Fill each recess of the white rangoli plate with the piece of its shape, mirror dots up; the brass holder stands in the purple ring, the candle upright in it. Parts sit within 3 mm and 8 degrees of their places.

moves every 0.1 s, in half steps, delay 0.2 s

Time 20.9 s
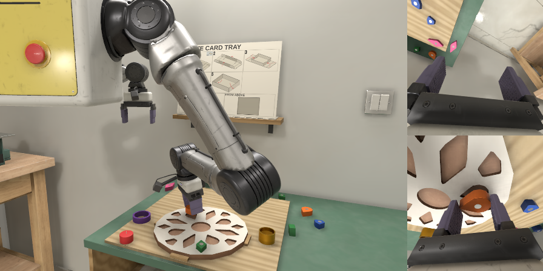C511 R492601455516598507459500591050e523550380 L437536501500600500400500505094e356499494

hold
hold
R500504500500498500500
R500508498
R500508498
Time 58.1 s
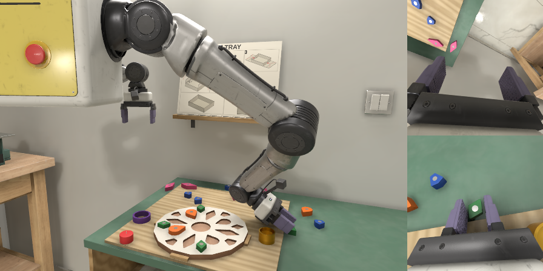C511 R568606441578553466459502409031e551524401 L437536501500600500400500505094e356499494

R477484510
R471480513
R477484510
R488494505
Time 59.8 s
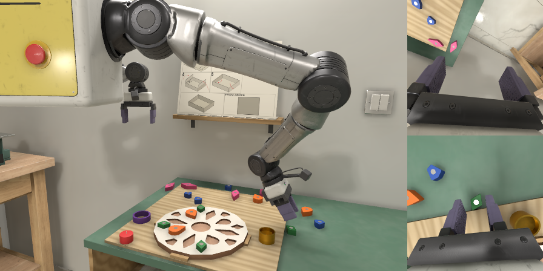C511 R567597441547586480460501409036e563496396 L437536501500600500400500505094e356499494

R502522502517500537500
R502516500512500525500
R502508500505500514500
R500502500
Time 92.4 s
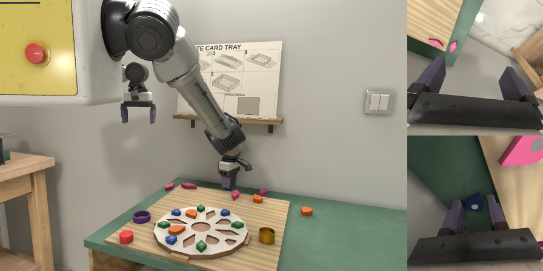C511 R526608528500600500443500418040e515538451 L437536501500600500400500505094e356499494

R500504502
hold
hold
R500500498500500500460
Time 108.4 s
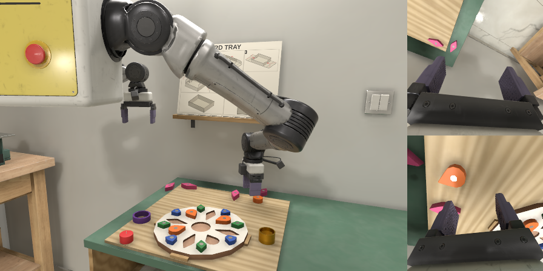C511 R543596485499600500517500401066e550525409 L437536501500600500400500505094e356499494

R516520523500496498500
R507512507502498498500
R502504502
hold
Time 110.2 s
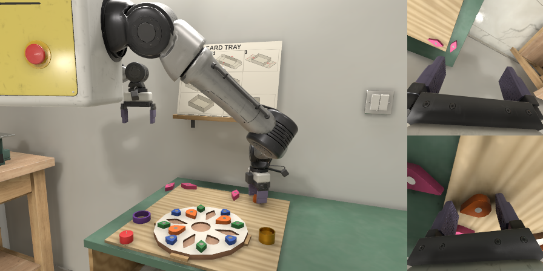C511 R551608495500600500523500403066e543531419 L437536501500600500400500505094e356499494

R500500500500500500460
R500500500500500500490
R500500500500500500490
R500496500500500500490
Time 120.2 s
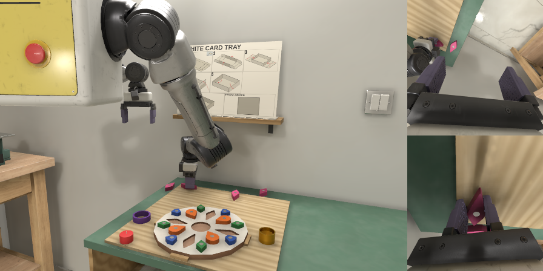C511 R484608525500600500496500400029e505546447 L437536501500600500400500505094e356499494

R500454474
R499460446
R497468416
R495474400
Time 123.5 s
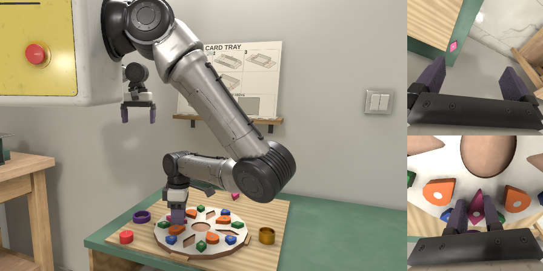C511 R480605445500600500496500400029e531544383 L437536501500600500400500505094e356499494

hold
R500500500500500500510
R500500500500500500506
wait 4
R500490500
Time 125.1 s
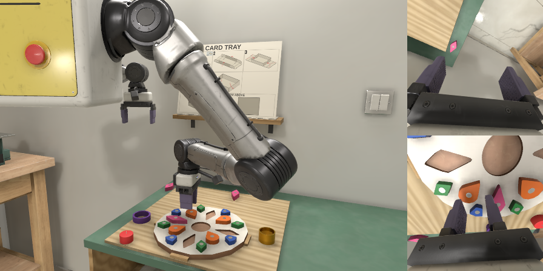C511 R490596456500600500469500405035e532544386 L437536501500600500400500505094e356499494

R571498582500558498500
R571500582500558498500
R571504582500558500500
R570510582500558500500
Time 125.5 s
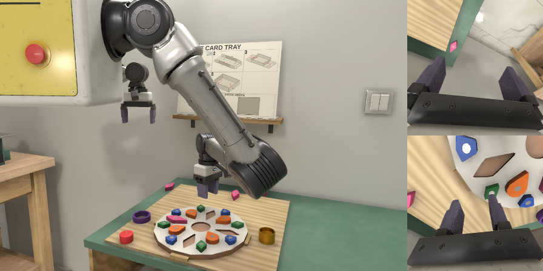C511 R505595473500600500432500427044e529547395 L437536501500600500400500505094e356499494

R570514582500556498500
R563516575502552498500
R554520562502544498500
R540522545500534498500
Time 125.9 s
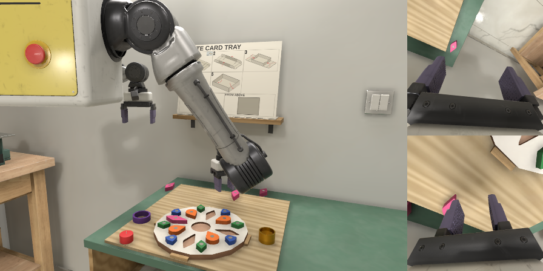C511 R521596491499600499407499462044e525550409 L437536501500600500400500505094e356499494

R529522532500526498500
R518516521502516498500
hold
R502502502500502500500
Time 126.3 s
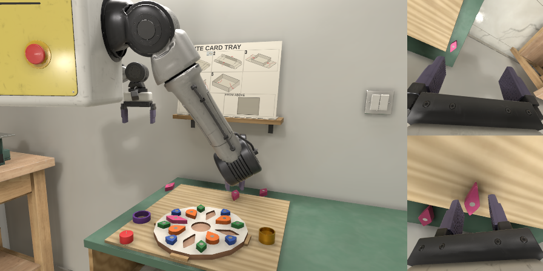C511 R529600500499600499401499487044e521550420 L437536501500600500400500505094e356499494

R500500500500500500500
hold
R500506498
R502518496
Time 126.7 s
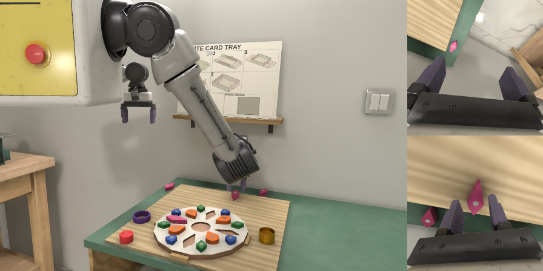C511 R531602502500600500400500492044e521550422 L437536501500600500400500505094e356499494

R502526496
R502526498
R500518500
R500512502
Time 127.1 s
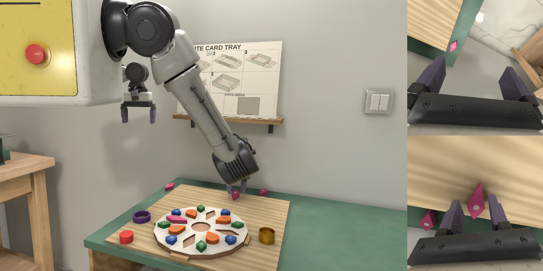C511 R531605502500600500400500492044e520550421 L437536501500600500400500505094e356499494

R500506500
hold
R500500500500500500460
R500500500500500500460
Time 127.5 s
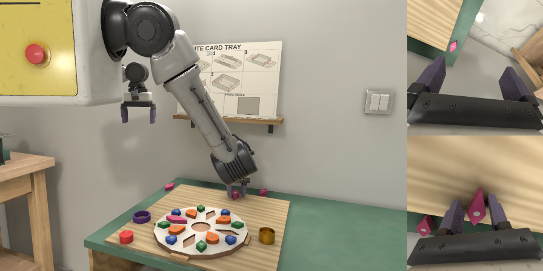C511 R531608502500600500400500492044e520550422 L437536501500600500400500505094e356499494

R500500500500500500460
R500500500500500500460
R500500500500500500466
hold
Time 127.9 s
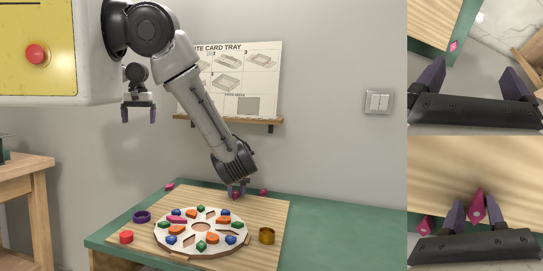C511 R531608502500600500400500492038e520550422 L437536501500600500400500505094e356499494

R500498500
R500480500
R500460496
R490450479500502500500
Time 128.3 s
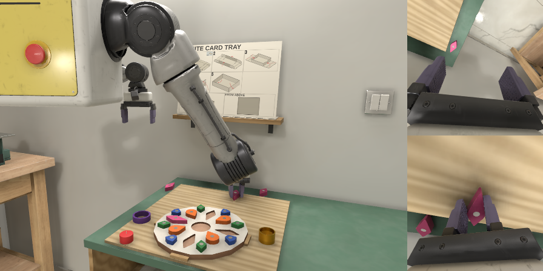C511 R531608502500600500400500492029e520550422 L437536501500600500400500505094e356499494

R478452458500504500500e504510453
R464462435500506500500
R457472419500506500500
R452480412498506500500
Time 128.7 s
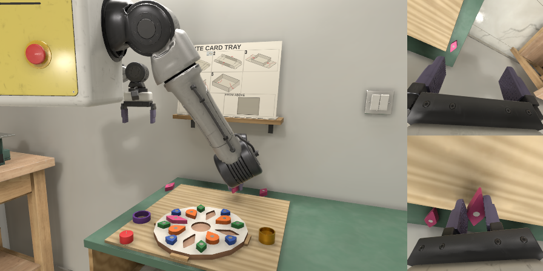C511 R529598497500600500400500493029e522551416 L437536501500600500400500505094e356499494

R452488408498506500500
R450498408498506502500
R450508408498506502500
R454514414500506500500
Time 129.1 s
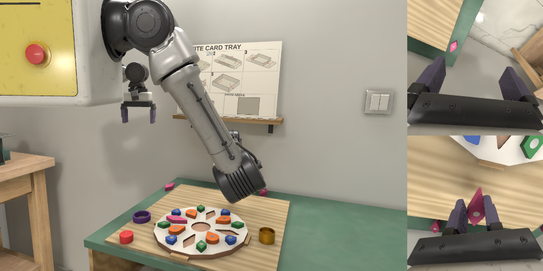C511 R519593480501600500400501498029e520553398 L437536501500600500400500505094e356499494

R459520423500506500500
R466526439
R476528456500504500500
R488524477500502500500
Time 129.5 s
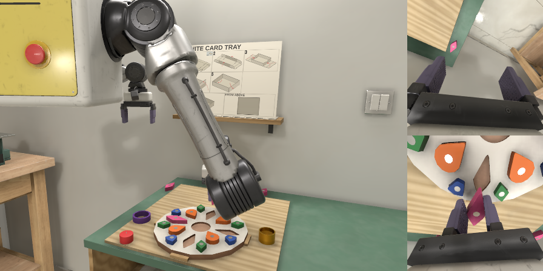C511 R510595463500600500400500502029e516554380 L437536501500600500400500505094e356499494

R495520492
R500512500
hold
hold
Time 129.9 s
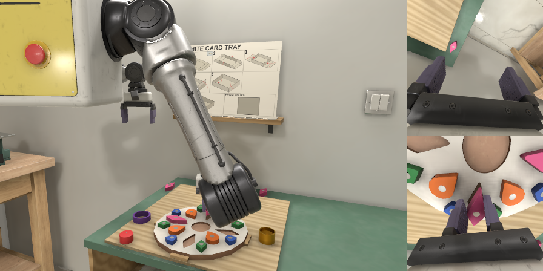C511 R506601455500600500400500504029e513554374 L437536501500600500400500505094e356499494

hold
hold
R500506500
R500510500
R500510500
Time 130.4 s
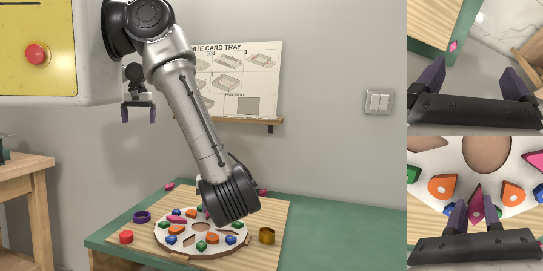C511 R506602455500600500400500504029e513554374 L437536501500600500400500505094e356499494

R500508500
R500508500
R500508500
R500508500
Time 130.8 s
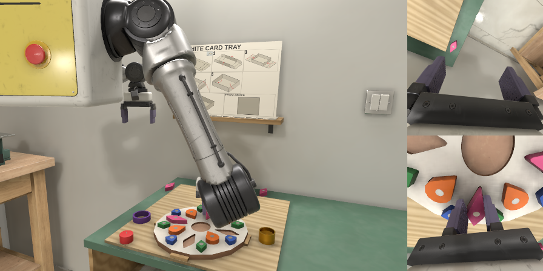C511 R506604455500600500400500504029e512554374 L437536501500600500400500505094e356499494

R500508500
R500506500
hold
hold
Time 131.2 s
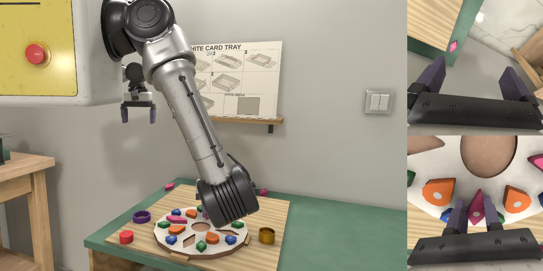C511 R506606455500600500400500504029e512554374 L437536501500600500400500505094e356499494

R500502500500500500510
R500502500500500500506
hold
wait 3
R500492500e494502499
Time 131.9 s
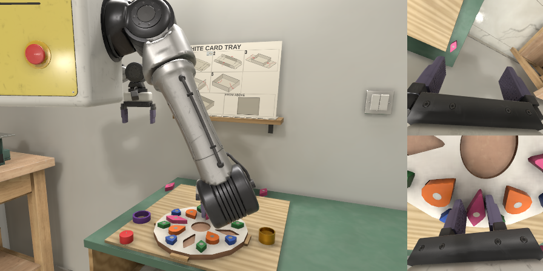C511 R506606455500600500400500504035e512554374 L437536501500600500400500505094e356499494

R500476500
R497462506
R485460529500502500500
R469464555500502500509
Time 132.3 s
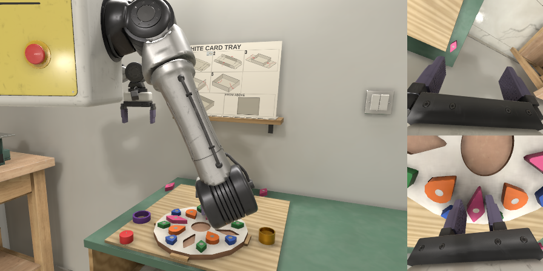C511 R506604455500600500400500504035e511554374 L437536501500600500400500505094e356499494

R451470579500502500500
R446478589500504500500
R444484593
R444490593500502500500
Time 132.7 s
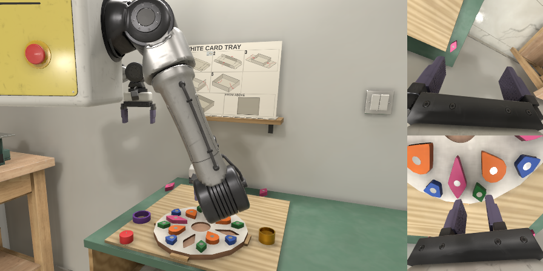C511 R498595468500600500400500505035e510558385 L437536501500600500400500505094e356499494

R442494593500502500500
R442496593500504500500
R444500593
R444504593500502500500
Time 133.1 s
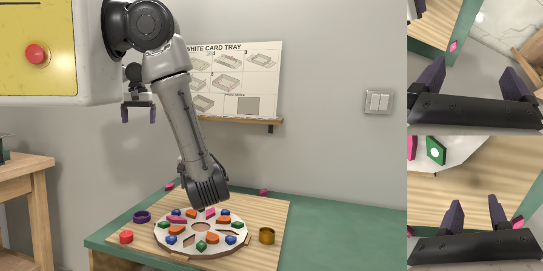C511 R486593489500600500400500507044e501562407 L437536501500600500400500505094e356499494

R444510593500502500500
R444514591502504500500
R446518589502504500500
R447524585
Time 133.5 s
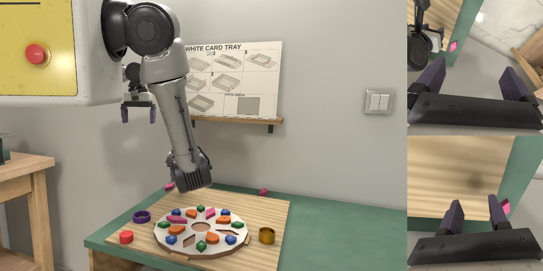C511 R476595506500600499400500509044e491560427 L437536501500600500400500505094e356499494

R456528574502502500500
R467528555
R477528536
R486524523500502502500
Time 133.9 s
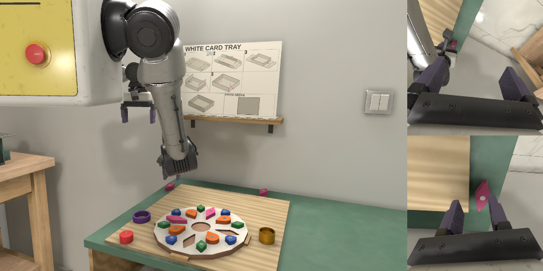C511 R464600526500600499401501511044e481554445 L437536501500600500400500505094e356499494

hold
hold
hold
R500502500
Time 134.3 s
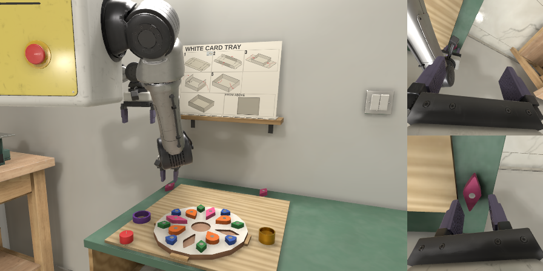C511 R461604530500600499401500512044e477551451 L437536501500600500400500505094e356499494

hold
R500500500
R502502498
R504512496
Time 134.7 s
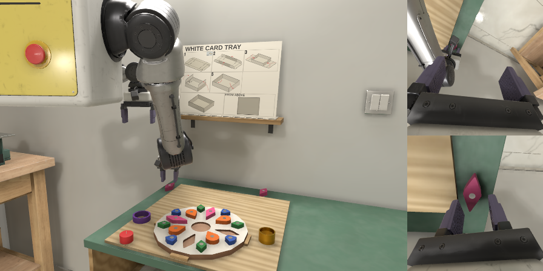C511 R461604530500600500401500512044e477551451 L437536501500600500400500505094e356499494

R504522496500502498500
R502522498
R500518500500500500500
R500512502
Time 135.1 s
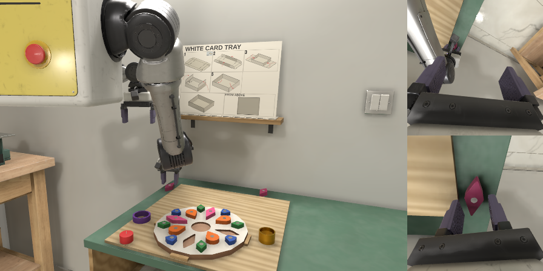C511 R462607530500600499401501513044e477551450 L437536501500600500400500505094e356499494

R500508500
hold
hold
R500500500500500500460
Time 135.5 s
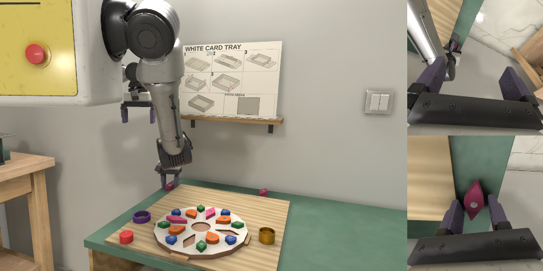C511 R462609530500600500401500513044e477551451 L437536501500600500400500505094e356499494

R500500500500500500460
R500500500500500500460
hold
R500500500500500500461
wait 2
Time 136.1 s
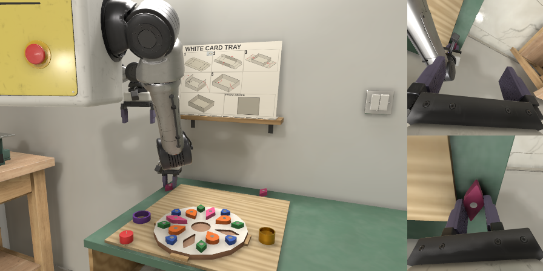C511 R462609530500600500401500513030e477551451 L437536501500600500400500505094e356499494

hold
R500494500
R500474500
R503458492
R509456469
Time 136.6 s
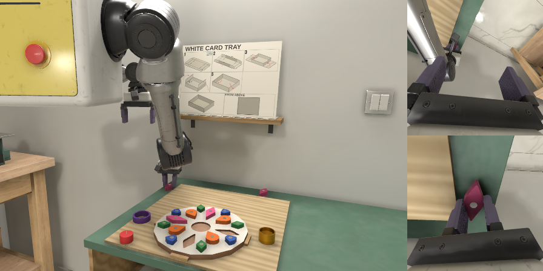C511 R462608530500600500401500513029e477551450 L437536501500600500400500505094e356499494

R515462442500498500500
R521468416
R528474403498498500500
R529480399498498500500
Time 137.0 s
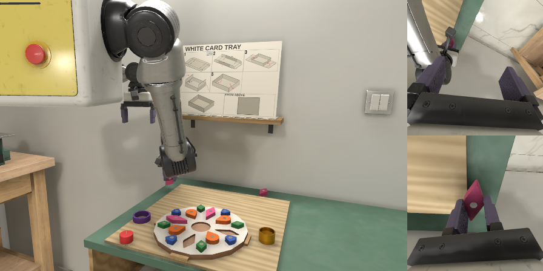C511 R464599521500600500401500512029e480555443 L437536501500600500400500505094e356499494

R527484399498496500500
R527486397
R529490395
R529494395500498500500
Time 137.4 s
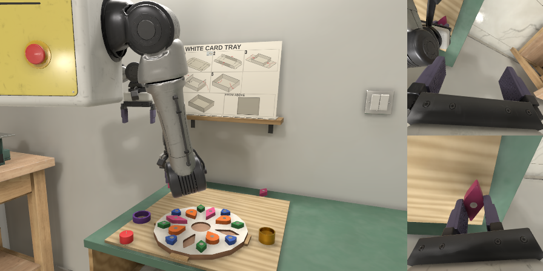C511 R470595500500600500401500510029e488562424 L437536501500600500400500505094e356499494

R529496397
R529496397498498500500
R529498397498496500500
R529502397
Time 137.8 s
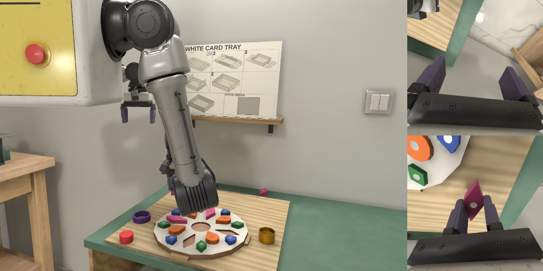C511 R476593478500600500400500509029e495564403 L437536501500600500400500505094e356499494

R527504397500498500500
R527504397500498500500
R527506397
R529508397500498500500
